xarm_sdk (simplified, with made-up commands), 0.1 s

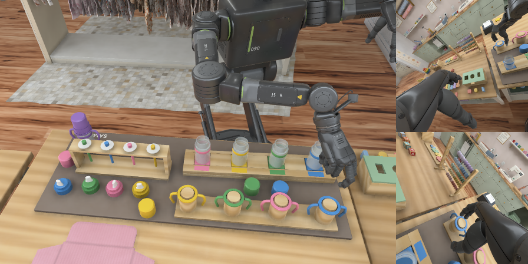R 636 -43 164, 0 0 -100, 99 16 0, 67, tips 15 6 125, 23 88 125, 6 88 125, -10 40 66, -22 39 60. L 375 245 350, 0 0 -100, -100 0 0, 96, tips 15 12 123, 21 -106 124, 4 -106 125, -13 -107 122, -28 -104 102. Base. Camera 1028 -556 855, -67 20 -71, 30 95 -1
right.set_servo_cartesian([635.8, -42.6, 164.0, -179.8, -0.2, 99.2])
right.set_gripper_position(594)
right.move_thumb(15.2, 6.0, 124.5)
right.move_index(23.3, 87.8, 125.4)
right.move_middle(5.9, 88.4, 125.3)
right.move_ring(-10.1, 40.2, 66.0)
right.move_little(-21.6, 38.8, 59.8)
left.set_servo_cartesian([374.9, 245.2, 350.4, 179.8, 0.0, -90.0])
left.set_gripper_position(850)
left.move_thumb(15.1, 12.0, 123.1)
left.move_index(21.1, -105.7, 124.2)
left.move_middle(4.0, -106.2, 125.3)
left.move_ring(-12.5, -106.9, 121.5)
left.move_little(-28.1, -104.4, 102.2)
base.move(0.0, 0.0, 0.0)

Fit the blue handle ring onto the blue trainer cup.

right.set_servo_cartesian([681.0, -61.6, 141.7, -180.2, 0.1, 91.7])
right.set_gripper_position(598)
right.move_thumb(15.3, 5.7, 124.5)
right.move_index(23.3, 88.0, 125.4)
right.move_middle(5.9, 88.6, 125.3)
right.move_ring(-10.1, 40.3, 65.5)
right.move_little(-21.3, 38.8, 59.8)
left.set_servo_cartesian([374.6, 245.5, 350.6, 179.8, 0.0, -90.0])
